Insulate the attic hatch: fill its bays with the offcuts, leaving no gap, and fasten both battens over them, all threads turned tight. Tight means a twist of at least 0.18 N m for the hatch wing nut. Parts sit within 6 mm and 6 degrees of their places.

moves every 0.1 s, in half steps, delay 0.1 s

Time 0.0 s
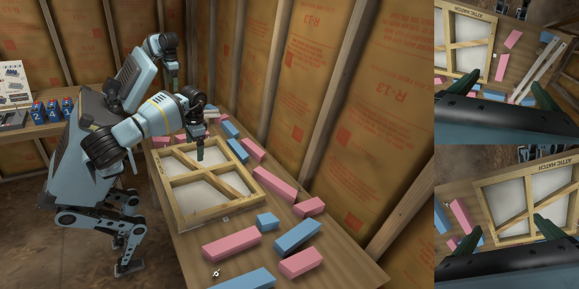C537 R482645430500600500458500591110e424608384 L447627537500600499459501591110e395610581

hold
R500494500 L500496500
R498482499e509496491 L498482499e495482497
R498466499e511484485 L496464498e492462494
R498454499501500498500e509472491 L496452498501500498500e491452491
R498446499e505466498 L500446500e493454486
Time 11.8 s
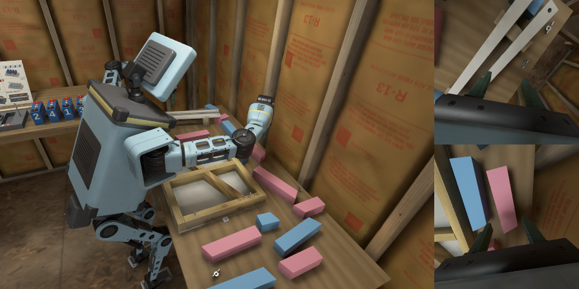C537 R560686516501600501584499555063e530645445 L432678600500600500438500578064e355631599

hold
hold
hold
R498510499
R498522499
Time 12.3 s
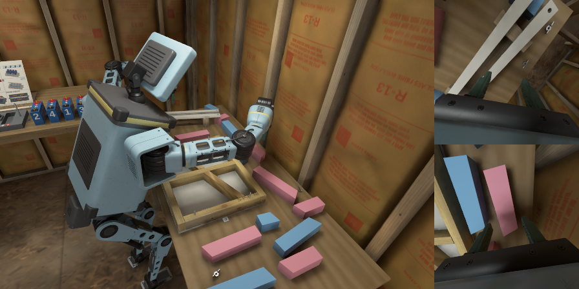C537 R560688516501600501584498554063e530646445 L432678600500600500438500578064e355631599

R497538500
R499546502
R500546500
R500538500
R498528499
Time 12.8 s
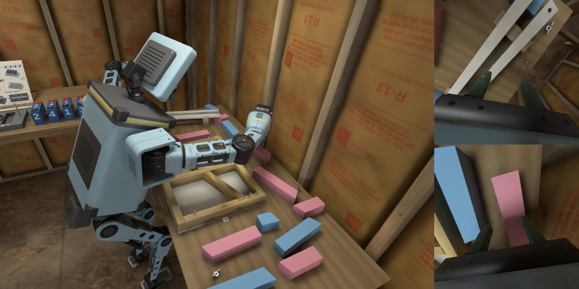C537 R560699516501600501584498554063e530652444 L432678600500600500438500578064e355631599

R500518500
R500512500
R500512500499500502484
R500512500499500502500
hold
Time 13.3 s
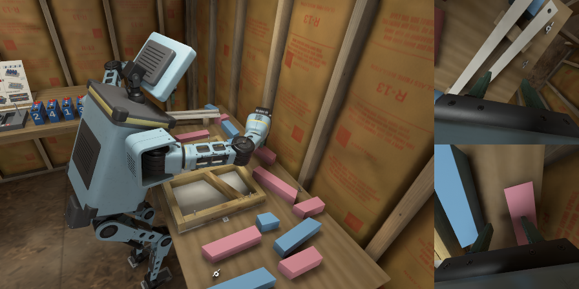C537 R560701517502600502584497554053e530653444 L432678600500600500438500578064e355631599

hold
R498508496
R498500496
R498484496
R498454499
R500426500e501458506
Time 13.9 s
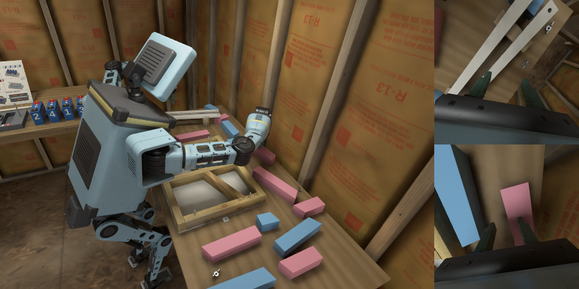C537 R560701516502600502584498554047e530653444 L432678600500600500438500578064e355631599

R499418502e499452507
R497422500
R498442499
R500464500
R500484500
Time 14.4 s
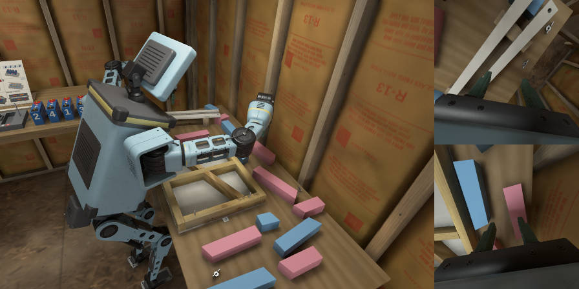C537 R560681516501600501584498554047e530643445 L432678600500600500438500578064e355631599

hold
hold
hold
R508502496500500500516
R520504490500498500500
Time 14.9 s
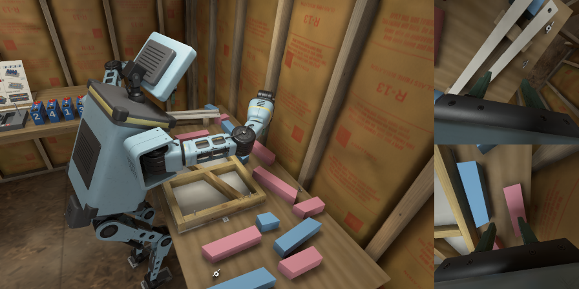C537 R560679516501600501584498554047e530642445 L432678600500600500438500578064e355631599

R540508481
R553514475498498499500
R546528478498498499500
R532540485
R517538491
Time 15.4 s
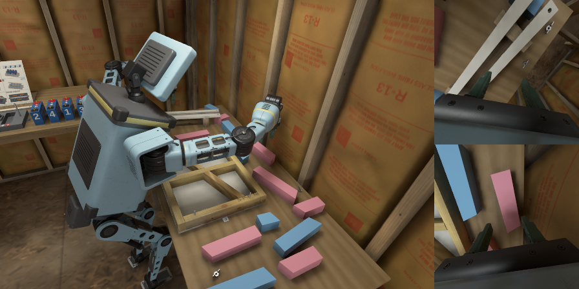C537 R570683511501600501583498556063e529643446 L432678600500600500438500578064e355631599

R505528497
R500514500
hold
hold
R500516503
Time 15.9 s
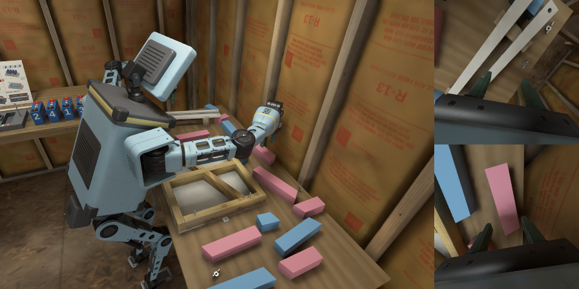C537 R572688510502600501583498556063e530646445 L432678600500600500438500578064e355631599

R502534504
R502550504500498500500
R502554504
R500548503e499516502
R502532501
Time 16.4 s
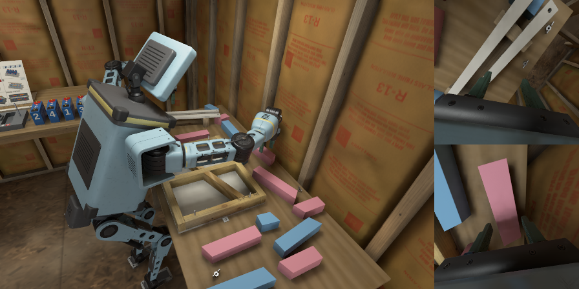C537 R572699512501600501582498557063e529651446 L432678600500600500438500578064e355631599

R503514500
hold
R500500500
R500500500500500500484
hold
hold
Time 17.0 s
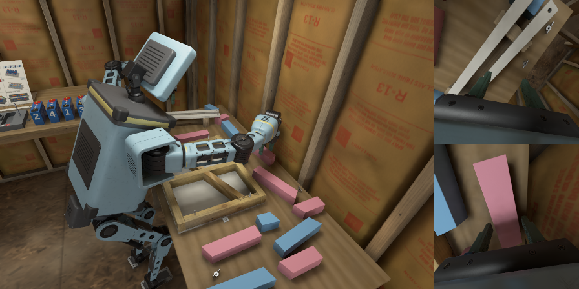C537 R572702512501600501582498557056e529652446 L432678600500600500438500578064e355631599

hold
R500498500
R500488500
R500474500
R498450499
R498428499
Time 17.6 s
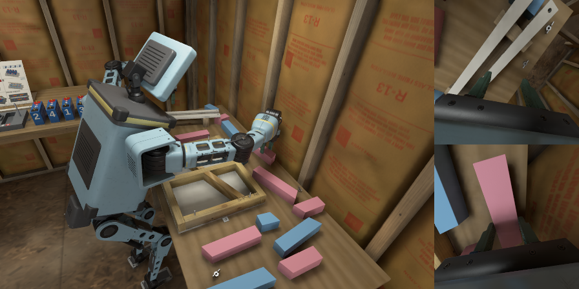C537 R573700512502600501582498557049e529650446 L432678600500600500438500578064e355631599

R500418500
R499424502
R499442502
R500464500
R498484499
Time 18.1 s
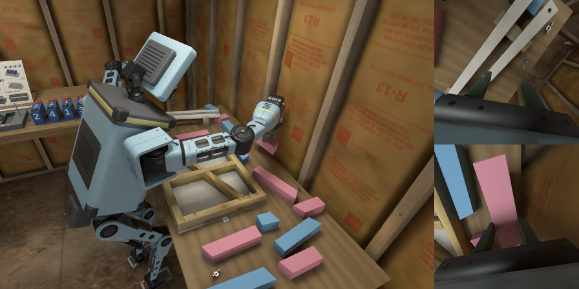C537 R572681511502600501582498556049e529641448 L432678600500600500438500578064e355631599

hold
R500500500
hold
B500500499
B498497492
B495491479
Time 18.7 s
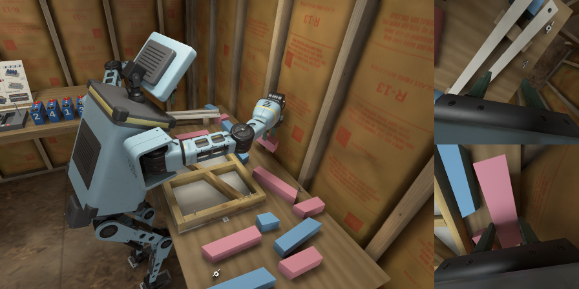C537 R572678511502600501583498556049e529640448 L432678600500600500438500578064e355631599

B491484464
B487478451
B485474440
B483471433
B482470429
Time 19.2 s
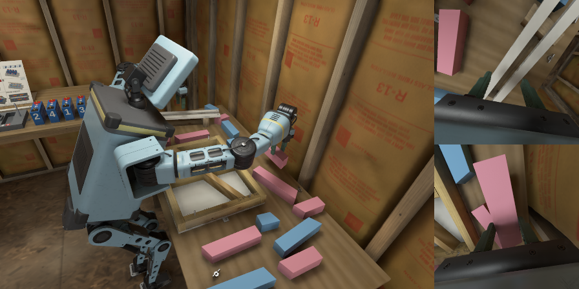C537 R579679475502600500590498544049e527640419 L454678584500600500450500587064e377631593

B481470428
B482471431
B484474438
B487478448
B490483460
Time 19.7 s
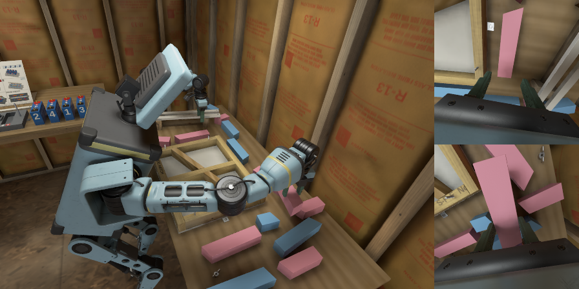C537 R578679408502600500598498519049e513640368 L485678546500600500474500597064e413631576

B494489474
B497495488
hold
hold
hold
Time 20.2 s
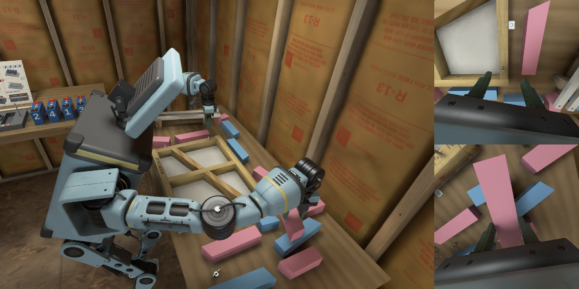C537 R574679387502600500599498510049e506641352 L493678532500600500483500598064e424631568

hold
hold
hold
hold
R491500507500494500500 L496500501500510500500
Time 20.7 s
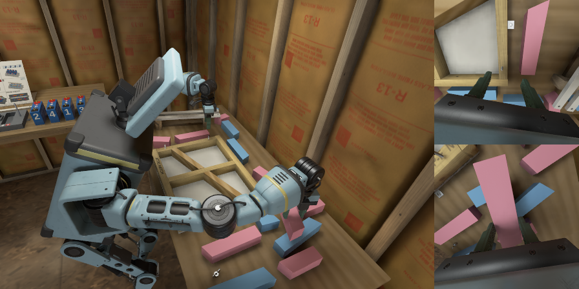C537 R574679388502600500599498511049e506640353 L493678533500600500482500598064e424631568

R479500515500488500500 L491502503500526500500
R461500528500476500500 L483504505500548500500
R440500540500464500500 L474506508500566500500
R419500555500452500500 L470506509500580500500
R408500563500444500500 L468506509500588500500
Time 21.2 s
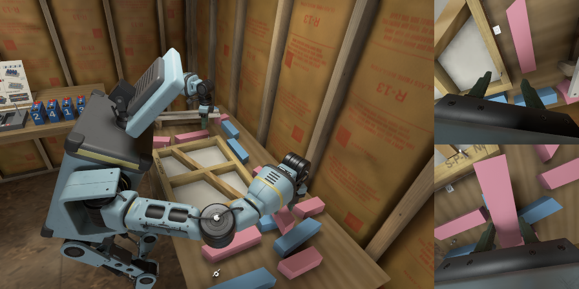C537 R563679395502600500595498532049e505643347 L489679534500600500523500597064e421633569

R401500568500440502500e495500483 L468506509500590500500e468508507
R396498571500438502500e497484491 L468506509500590500500e468506507
R396498571500438502500e502488502 L468506509500590500500e470510509
R396500573500438502500e505498517 L466508510500590502500e470514507
R396500573502438502500e506484525 L468506511500592500500e467514504
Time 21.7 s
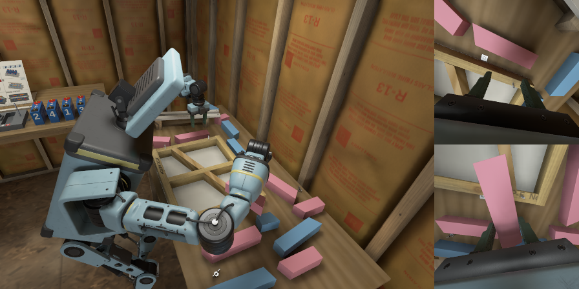C537 R535679413503600499562499578049e504643343 L480681537500600500588500547064e412636571

R396500573502438502500e507476532 L468506509500592500500e468512507
R396500573500438500500e508486546 L468506509500590500500
R396500573500438500500e509494554 L468506511500590500500
R398500572500438502500 L468506511500592500500
R399500570500440502500 L468508509500592500500
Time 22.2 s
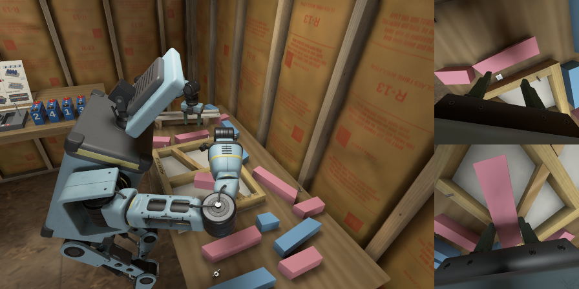C537 R510680430503600499514500599049e506639353 L472682539500600500596500473064e403640572

R403500568500442502500 L468508509500590500500
R410502561500446500500 L470508509500586500500
R429512548500458500500 L474520508500568502500
R451520534500472502500 L481532505500548502500
R477528518502484502500 L492536501498526500500
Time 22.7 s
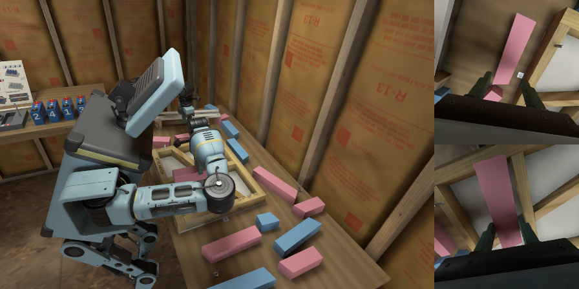C537 R484682447503600499462502592049e506640373 L463687542500600500545500411064e394644572

R493528507502494500500 L498532500500510500500
R498518500 L500518500500502500500
L500506500
hold
hold
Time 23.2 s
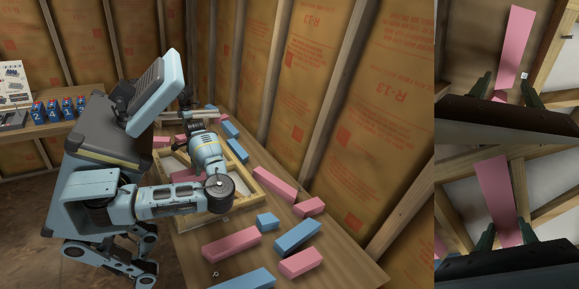C537 R482687448503600500457501590049e506643376 L463692542500600500538500407064e392645572

R500506498 L502514498
R500514498500500502500 L502530498500500498500
R500520498 L502542498
R500524500 L502548498500502498500
R500530500 L502542500
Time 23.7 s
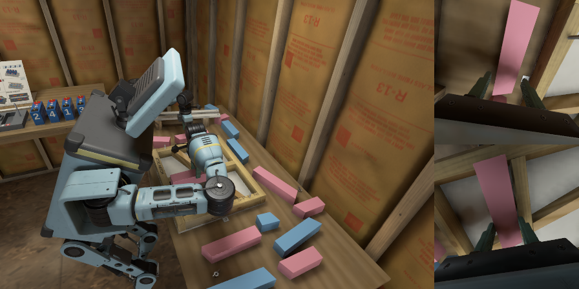C537 R482690448502600500457501590049e506645375 L463699541501600500538500407064e391646572

R500536502 L500528500
R497536506 L500514500
R495532507
R495522507e499504508
R495514507
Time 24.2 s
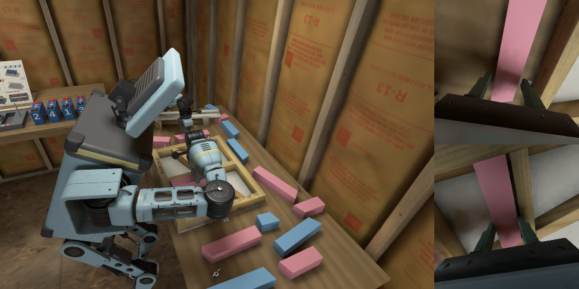C537 R481699449501600500457501590049e506650376 L463704541501600500537500407064e391646572

hold
hold
R500502500500500500514 L500500500500500500483
hold
hold
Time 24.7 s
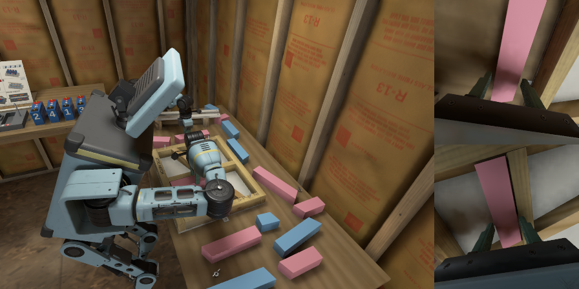C537 R481700450502600500457501590054e506650377 L463704541501600500537500407063e391646572

hold
R500500500
R500492500 L500490500
R500482500 L500474500
R500468500 L500450500
R500458500 L500430500
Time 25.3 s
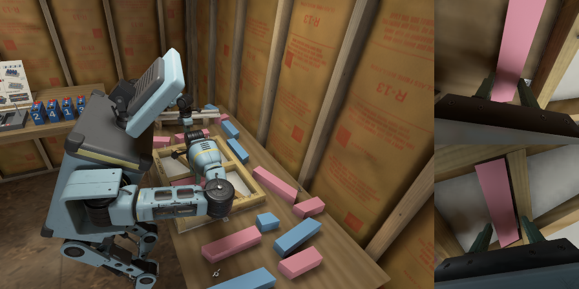C537 R481698450502600500457501590063e506649377 L463702541501600500537500407049e391646572

R500462500 L500420500
R498476500 L500422500
R500488500 L500442500
L500466500
L500484500
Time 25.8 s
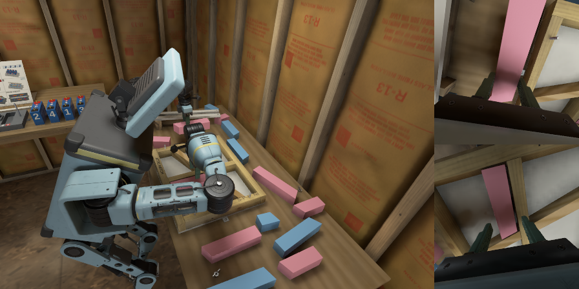C537 R480690450502600500457501590063e506645377 L463683541501600500537500407049e393644572

hold
hold
hold
R507500495500492500500 L506500491500490500500
R518500489500480500500 L512500480500480500500
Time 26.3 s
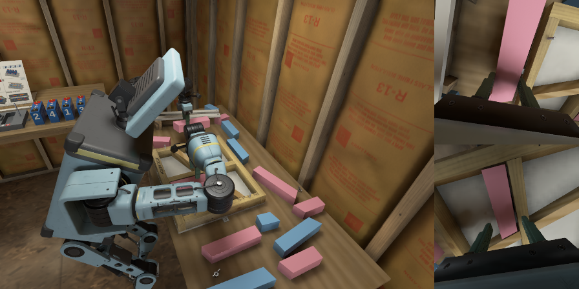C537 R480690450502600500457501590063e506645377 L463681541501600500538500407049e393643572

R534500478500462500500 L523500461500464500500
R547500466500444500500 L532500445500448500500
R558500457500430500500 L541498428500434500500
R567500453500422500500 L545498417500424500500
R569500451500418500500 L544500410498418500500e594470484
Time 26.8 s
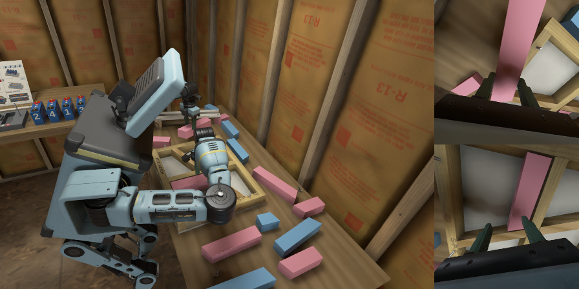C537 R492690442502600499420502560063e507646368 L471680527501600501575500434049e406640572

R569500451500418500500 L542500410498416500500e593470480
R569500453500416500500 L540500410498416500500e594472472
R569502451500416500500 L537500407498416500500e596472462
R569500451500416500500 L535500407500414500500e595470454
R572500450500414500500 L533500404500414500500e592474449
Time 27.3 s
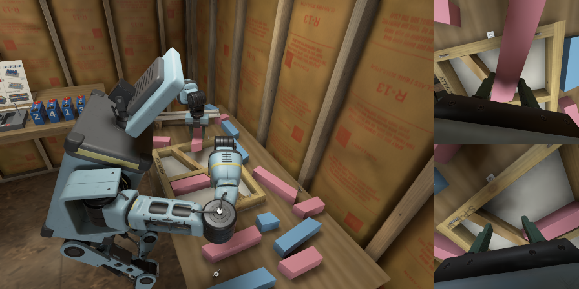C537 R509690430501600500400501495063e506647353 L481681505501600500600499497049e433632565

R572498450500414498500 L531498404498414500500e585470442
R569500451500414498500 L527498403498414500500
R569502451500416500500 L525500403498414498500
R569500451500416500500e494492477 L521500404498416498500
R569500451500416498500e495490481 L519500404498416500500
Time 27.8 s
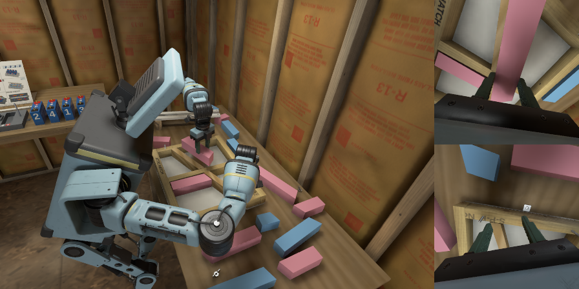C537 R531690416501600500440500420063e504647344 L489680476501600500566499576049e456624548

R569500451500416498500e495494483 L517500401498416500500
R569500453500416500500 L515500401498416500500e549470415
R564498456500422500500 L511498402498416500500e542470410
R556498461500432498500 L509498404498418500500e536474409
R542500471500448498500 L506508418498432500500
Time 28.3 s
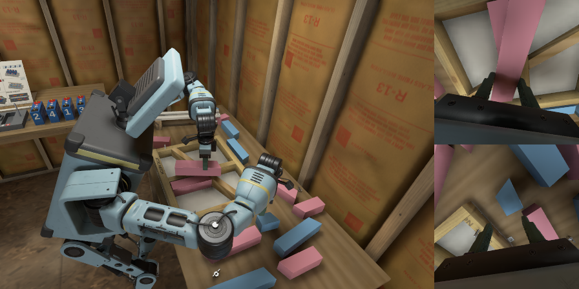C537 R549689404501600500510500401063e503645341 L493680449501600500493500600049e471617525

R528498480500466498500 L503516438498448500500
R512502492500482500500 L500526464500468500500
R504500499 L500530486500486500500
L500522498
L500508500498500500500
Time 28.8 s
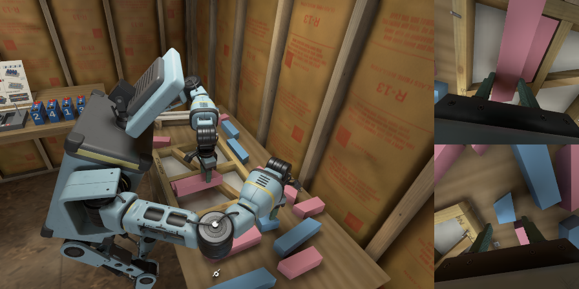C537 R554689400501600500532500405063e503645342 L493686437500600501460500592049e477617511

hold
L500500500
hold
R500512500 L498506500
R498528502 L496512499500500502500
R498544502 L496520499
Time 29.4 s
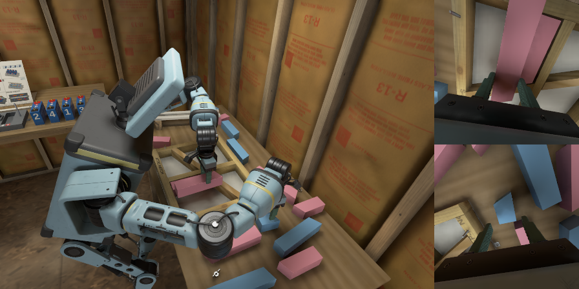C537 R554690400501600500532500405063e503645342 L493687437501600500460501592049e477617511

R500554502 L498524500
R500552502 L498530500
R500538502 L498534502e505512497
R500520500 L495536507e502508500
L494534511e501510506
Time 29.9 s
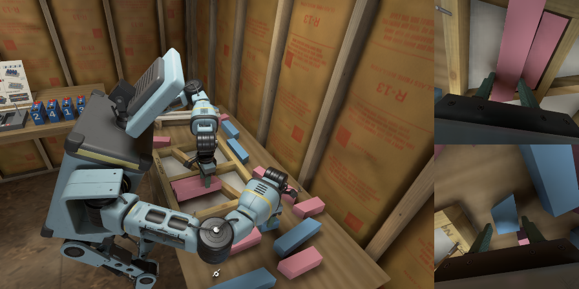C537 R554701401501600500532500405063e503651342 L493693437500600500460500592049e478621511

L494526513e500510510
L492516513e500512510
L497508508e499504504
Le500502500
hold
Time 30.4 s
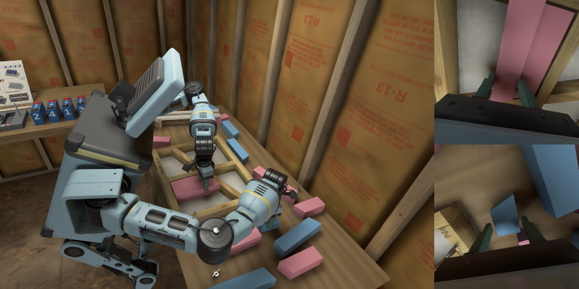C537 R554703401501600500532500405063e503652341 L491700440500600500460500592049e478623513

hold
R500502500500502500484 L500500500500500500514
hold
R500500500
hold
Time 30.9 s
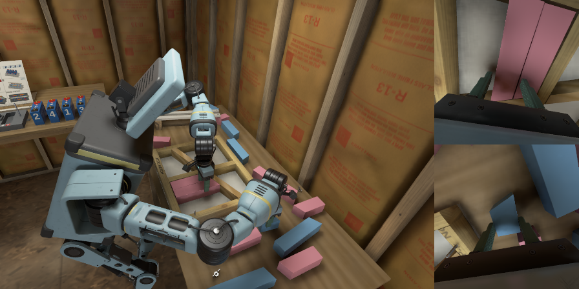C537 R554703401501600500531500405049e503652341 L491700440500600500460500592063e478623513

hold
R500492500 L500494500
R500480500 L500486500
R500456500e500472500 L500472500
R498434500 L500460500
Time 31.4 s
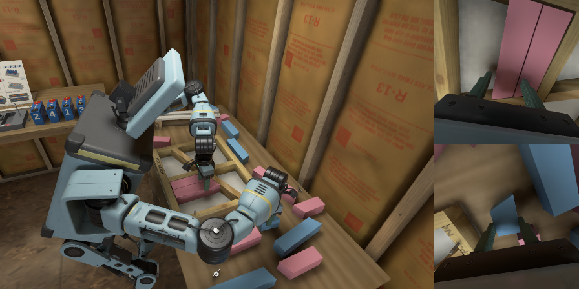C537 R554700401501600500531500405049e503651341 L491698440500600500460500592063e478623513

R500420500 L500462502
R498424502 L498474502
R500436502 L500484500
R500458500
R500478500
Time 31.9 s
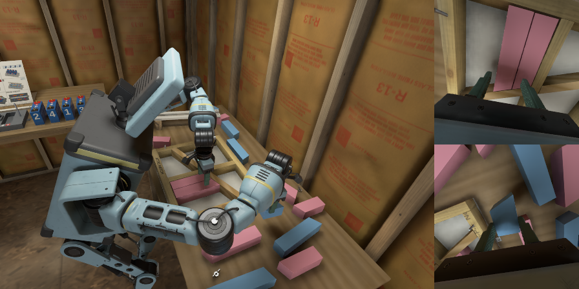C537 R554681401502600500531499405049e504642342 L491691440500600500460500592063e476618514

hold
hold
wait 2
R499500504500510500500 L504500513500496500500
R498500512500524500500 L509500530500490500500
R494500523500546500500e504494513 L518500558500478500500
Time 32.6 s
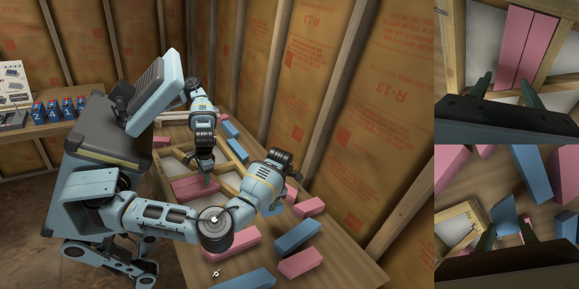C537 R554679401501600500530499405049e504641343 L491691440500600500460500592063e476618515

R489500530498568500500e503494517 L526500584500470500500
R488500536498582500500e503496519 L532500607500462500500
R487500540500588500500 L538498620500456500500
R485502540500592500500 L538502629500454500500e445508584
R487496542500592500500 L542498629500454500500e445504572
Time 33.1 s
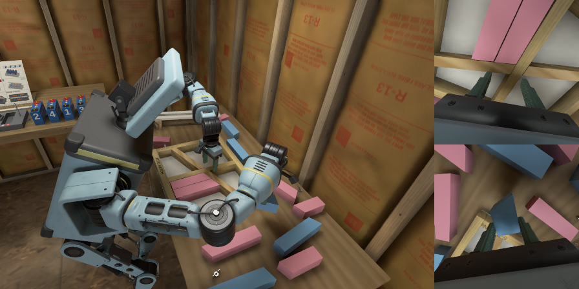C537 R551680409502600499466500406049e505640348 L499691464500600499434500575063e467620534

R487500540500592500500 L541500627502454500500e449510562
R485502540500592500500 L539500627502454500500e452516555
R485500540500592500500 L541500627502454500500e456510545
R487500540500592500500 L541500627500454500500
R487500540500592500500 L541500627500454500500
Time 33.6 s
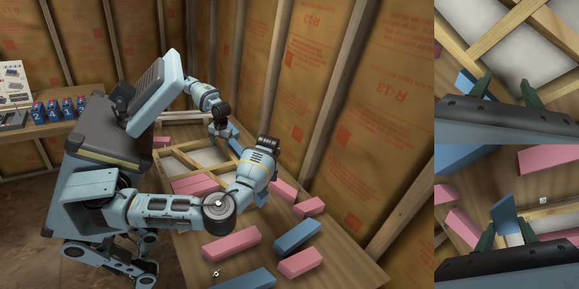C537 R547679420502600499406501465049e506640355 L510690499500600499408500540063e453623550

R487500540500592500500 L540502629502454500500
R487500540500592500500e501496529 L540500629502454498500e485510516
R487500540500592498500e501494529 L539500627502454498500e494508509
R485500540500592498500e501496531 L541498627500454498500e506510501
R485502540502590500500e499500528 L541500623500454500500e514512490
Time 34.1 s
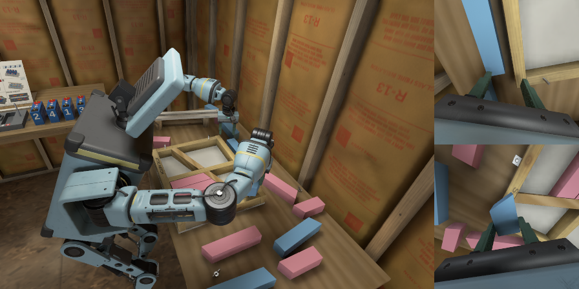C537 R543680430502600499409502540049e506639364 L520690531500600499400500501063e448627556

R490510533502576500500 L537500612502458500500
R494520525500558500500 L531500593502466500500
R496528513500534500500 L523498565502476498500
R497528504500514500500 L514500539502486498500
R498518500 L507500516
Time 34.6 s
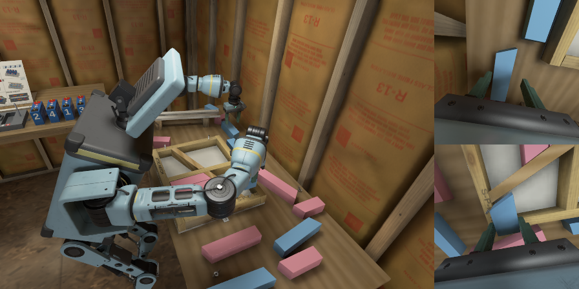C537 R540683439502600499456502590049e506641370 L530690562500600499407500462063e453631552

hold
hold
L500500498500500500500
L500502500
R500506500502500500500 L500516498
